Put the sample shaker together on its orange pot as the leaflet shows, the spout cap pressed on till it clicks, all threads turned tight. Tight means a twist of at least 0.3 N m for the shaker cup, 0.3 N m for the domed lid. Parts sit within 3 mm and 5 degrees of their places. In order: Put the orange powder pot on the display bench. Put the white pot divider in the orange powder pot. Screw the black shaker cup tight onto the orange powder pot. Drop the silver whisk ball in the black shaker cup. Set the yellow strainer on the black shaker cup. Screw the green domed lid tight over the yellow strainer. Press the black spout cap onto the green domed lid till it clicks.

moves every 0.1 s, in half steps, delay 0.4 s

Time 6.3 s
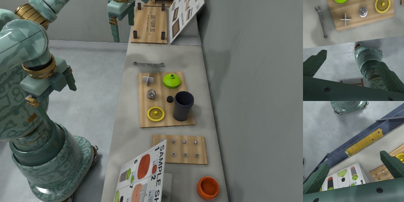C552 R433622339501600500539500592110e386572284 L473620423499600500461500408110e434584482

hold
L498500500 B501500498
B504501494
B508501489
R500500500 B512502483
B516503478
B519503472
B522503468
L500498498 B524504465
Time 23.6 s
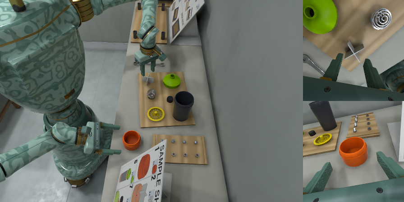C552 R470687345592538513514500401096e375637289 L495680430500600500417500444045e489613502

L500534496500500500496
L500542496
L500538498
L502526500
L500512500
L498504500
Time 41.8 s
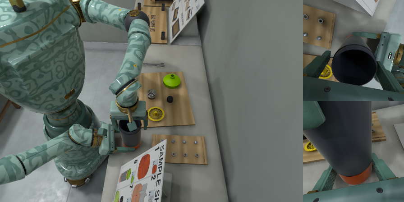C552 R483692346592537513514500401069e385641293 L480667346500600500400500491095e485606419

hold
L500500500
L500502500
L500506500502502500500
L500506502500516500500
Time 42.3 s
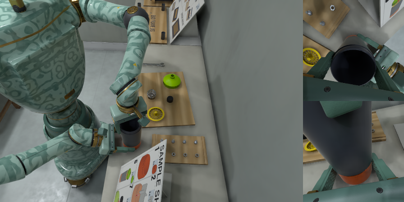C552 R483692346592537513515500401069e385640293 L480667346500600499409499459080e484603419

L500506502500534500500
L500506502502562500500
L500506500502586500500
L502504502502600500500
L502504502502604500500
L502504502502606500500
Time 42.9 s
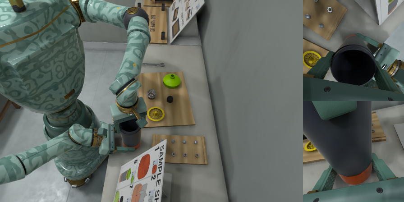C552 R483692346592537513514500401069e385641293 L480668346500600499405500469080e485604419

L502504500502608498500
L504504500500608498500
L504504500500606500500
L504504500500606498500
L504502500500606498500
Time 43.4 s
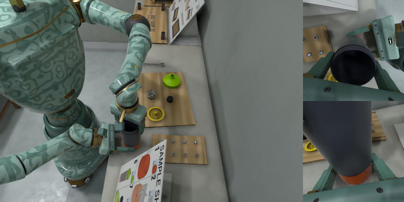C552 R483692346592537513514500401069e385641293 L480668346500600500414500551080e485611419

L504502500500606498500
L504502500502606498500
L502502500502606498500
L502502500502606498500
L502502502502608498500
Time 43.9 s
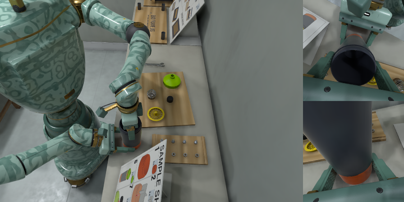C552 R483692346592537513514500401069e385641293 L480668346499600500491500600080e485619418

L504502502502608498500
L504502502502608498500
L504500502504606496500
L502500502502606496500
L504500500501600494500
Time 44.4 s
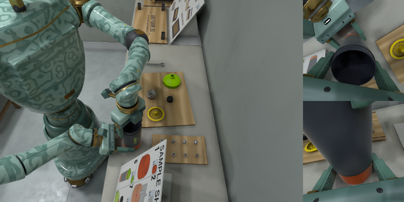C552 R483692346592537513514501401069e385641293 L480668346499600499575501566080e484626417

L504500500501580494500
L504500500501554494500
L504500502499528494500
L502500502500514496500
hold
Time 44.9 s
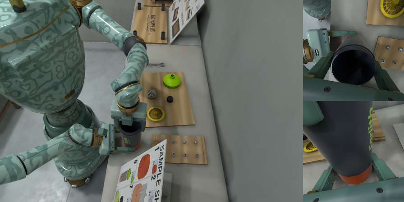C552 R483692346592536512513500401069e385641294 L480668346498600500598502480080e482632416

hold
L502500502500506496516
hold
L500500500500504498500
hold
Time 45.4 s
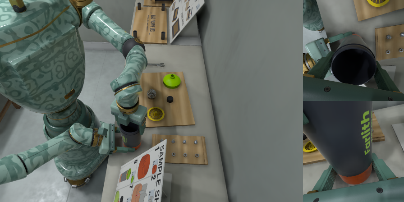C552 R483692346592537511512499401069e385641294 L480668346499600500591501459080e481633415

L498478500
L498444500
L504434514500492500497
L510454537500478500500
L519486560500468500500
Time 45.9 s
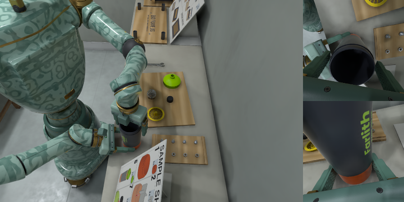C552 R483692346592537513515500401069e385641293 L480668346500600500590500457096e481634415

L525512574500462502496
L525528580500460502491
L526534584500460502500
L526532584500460502496
L526532584500460502500
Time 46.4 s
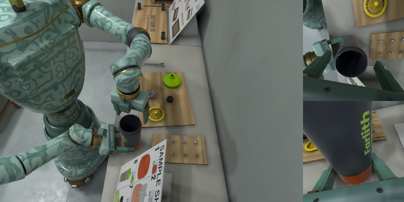C552 R483692346592537514515500401069e385641293 L482658350501600500594499466093e487624421

L526534584502460502496
L526534584502460502500
L528534583500460502496
L528532581500460500500e502520584
L526532582500460500496e498520583
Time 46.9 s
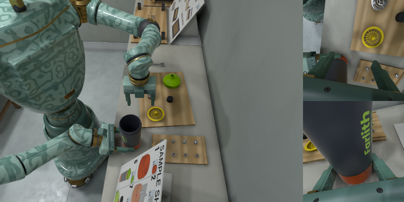C552 R482692346592537513514500401069e385641293 L489665373500600499600500504080e496628443

L525532580500460500500e493514581
L522528570500466502500e492510571
L516518552502474502500e492506551
L510512531502484500500e495504529
L503504512
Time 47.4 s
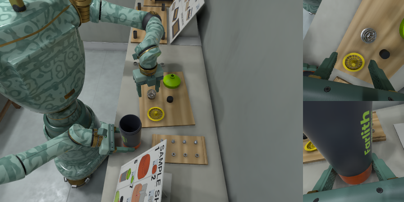C552 R482692346592537513514500401069e385641293 L496674394500600499592500539068e498632466

hold
hold
L498514500500500500495
L496530502500500500492
L496548502
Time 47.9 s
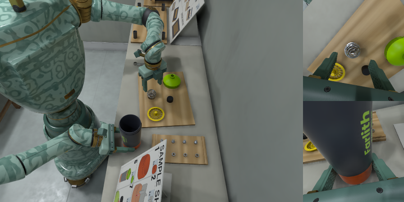C552 R482692346592537513514500401069e385641293 L500678406500600500582500557068e496634478

L496558500
L496552498
L498536500
L500518500
hold
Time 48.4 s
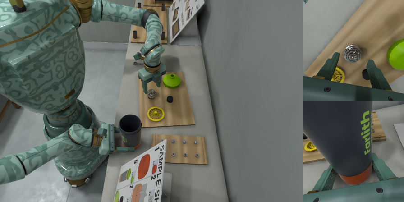C552 R482692346592537513514500401069e385641293 L499684406500600500583500556060e495638478

hold
L500498500500500500477
hold
hold
hold
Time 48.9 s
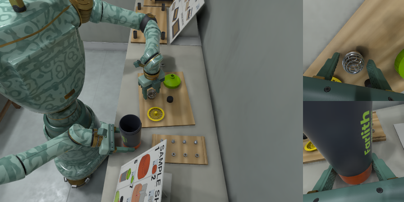C552 R482692346592537513514500401069e385641293 L499693406500600500583500556060e494643478

L500498500
L498486502500498500500
L498468498500494500500
L494444483500484500500
L487430461500476500500
L479430440500468502500
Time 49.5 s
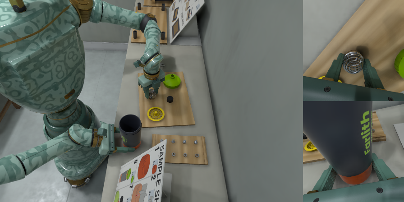C552 R482692346592537513514500401069e385641293 L499692406500600500583500556041e494643478

L473436425500464502500
L472440417500464500500
L472440417498464500500
L472440417498462500500
L472440419498462500500
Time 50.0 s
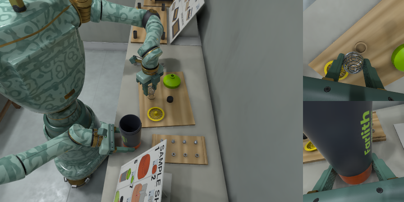C552 R483692346592537513514500401069e385641293 L497679399500600500572500569041e498633471

L472440417498462500500
L472440417498462500500
L472444417498464500500
L472452419500464498500
L474472418498464498500
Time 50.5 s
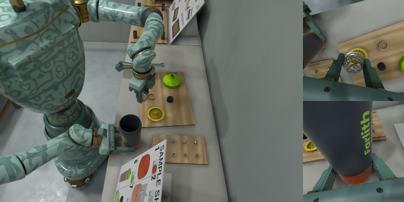C552 R483692346592537513514500401069e385641293 L490663377500600500545500589041e498618449

L475494422498466500500
L481508440498474500500
L487512461498482500500
L494510483
hold
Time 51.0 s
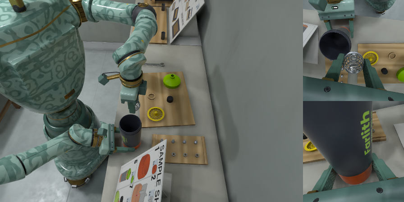C552 R483692346592537513515500401069e385641293 L483651356500600501513499599041e490605427

L500500500500500498500
hold
L500500500500500500500
L500502502
L502514500
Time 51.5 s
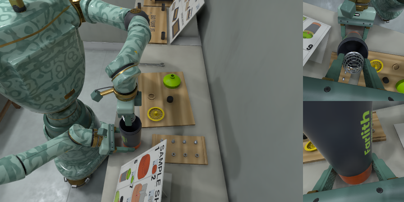C552 R483692346592537513515500401069e385641293 L480653346500600500499500600041e485605419

L502528498
L502544498
L500550498
L500546500
L500538500500500500510
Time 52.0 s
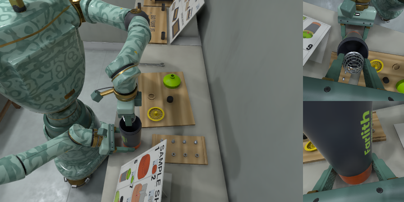C552 R483692346592537513515500401069e385641293 L480654346500600500499500600041e485606419

L500522500500500500504
hold
hold
hold
hold
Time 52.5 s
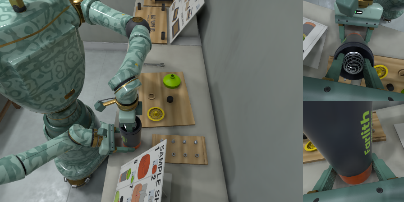C552 R483692346592537513515500401069e385641293 L480664346500600500499500600041e485613418

L500464502
L503432506500496500500
L513430523500484500500
L529454543500472500500
L543486559500464500500
L550512569500460500497
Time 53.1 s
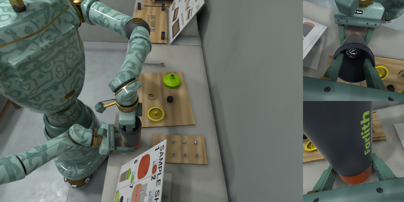C552 R483692346592537513515500401069e385641293 L480664346500600500499500600045e485613418

L551536573500458502500
L550554571500460502500
L548570567500462500500
L545584561500466500500
L541588558500468500500
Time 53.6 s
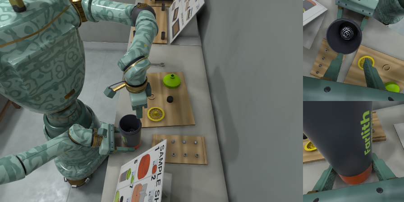C552 R482692346592537513514500401069e385641293 L488655357500600500474501597043e491605430

L538584552500470500500
L529564539500478500500
L519542526500486500500
L510518513
L503506506500498500500
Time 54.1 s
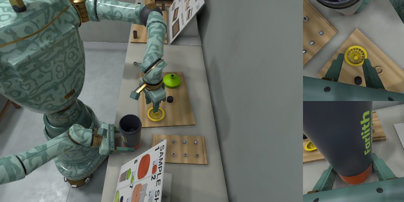C552 R482692346592537513514500401069e385641293 L499672372500600499447500585042e498615447

hold
hold
L498510498500500500493
L496522498500500500487
L496536498
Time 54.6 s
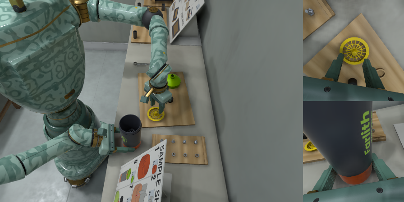C552 R482692346592537513514500401069e385641293 L505684380500600500435500576042e499621453

L496542498
L498538498
L498528500
L498514500500500500500
hold
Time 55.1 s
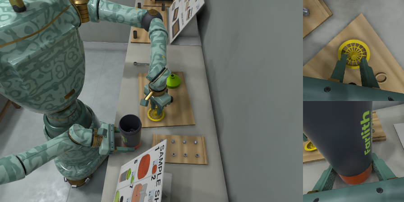C552 R482692346592537513514500401069e385641293 L504690380500600500435500576029e499623452

hold
L500498500500500500472
hold
hold
hold
L500496500
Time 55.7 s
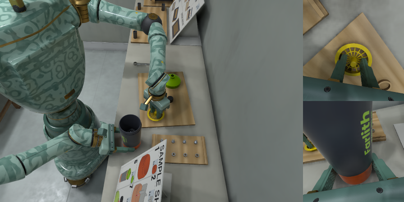C552 R482692346592537513514500401069e385641293 L504695380500600500435500576029e498627452

L500484500500498500500
L500464500500494500500
L498434500500490500500
L496408498500486500500
L489396489500482500500
L481396476500476500500
